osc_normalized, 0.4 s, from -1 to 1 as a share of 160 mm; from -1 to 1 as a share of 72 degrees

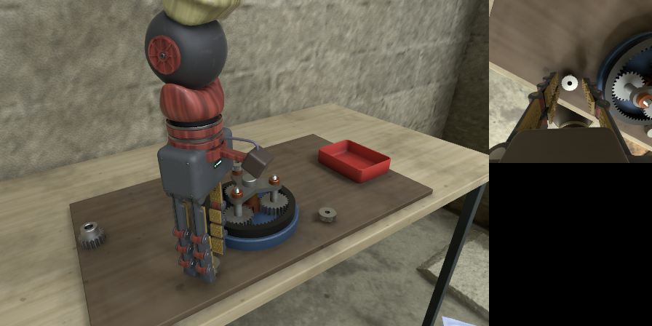R 564 33 45, 1 -1 -100, 5 -100 1, 42. Base. Camera 349 308 367, 43 -78 -46, -88 -47 -3

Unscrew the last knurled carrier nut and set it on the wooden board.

[0.015, -0.078, 0.323, 0.007, -0.001, -0.468, 0.36, 0.000, 0.000, 0.000]
